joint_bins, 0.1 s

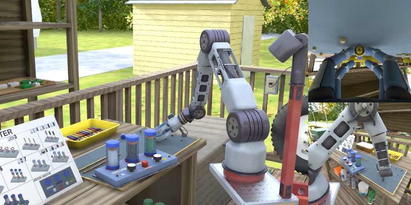R joints 83 41 122 104 48 110, 559 -520 45, 77 -27 -58, 33 94 -1, 24, tips 19 -20 147, 18 21 147, -18 21 147, -18 -20 146. Torso joints 319. Base. Camera 914 1265 670, -18 -95 -24, -98 18 1

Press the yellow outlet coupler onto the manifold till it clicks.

128 128 128 128 128 128 31 128 130 128 128 126 128 128 126 128 128 130 128 128 128 128 128
